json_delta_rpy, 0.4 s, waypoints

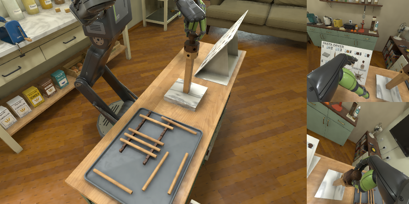R 511 -205 1150, 0 1 -100, 89 -45 0, 28, tips 15 26 124, 24 68 125, 6 69 125, -10 43 56, -22 42 51. L 465 53 1141, 21 -62 -76, -95 -31 -1, 96, tips 15 12 123, 21 -106 124, 4 -106 125, -13 -107 122, -28 -104 102. Base. Camera 589 -935 1486, -24 67 -70, 95 30 -3

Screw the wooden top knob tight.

{"right": {"position": {"x": 0.1, "y": 2.5, "z": 1.9}, "rotation": {"roll": -0.1, "pitch": 0.3, "yaw": -17.2}, "grip": 0.14, "thumb": {"thumb_x": 3.4, "thumb_y": 29.6, "thumb_z": -10.8}, "index": {"index_x": -2.3, "index_y": -15.3, "index_z": -4.4}, "middle": {"middle_x": -0.5, "middle_y": -15.5, "middle_z": -5.9}, "ring": {"ring_x": -0.2, "ring_y": 0.4, "ring_z": -0.3}, "little": {"little_x": 0.6, "little_y": -0.4, "little_z": 0.4}}, "left": {"position": {"x": 0.5, "y": 1.6, "z": -0.5}, "rotation": {"roll": 0.0, "pitch": 0.1, "yaw": 0.0}}}
